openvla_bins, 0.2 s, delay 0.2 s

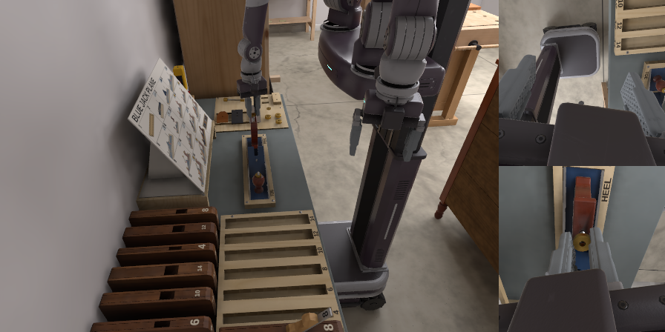R 13 -194 1154, 5 79 62, 95 -22 20, 19. L 267 -32 657, 4 78 63, -97 -12 21, 94. Base. Camera 716, -5 -78 -62

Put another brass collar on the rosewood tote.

128 131 130 128 128 128 41 128 128 128 128 128 128 255 128 128 128
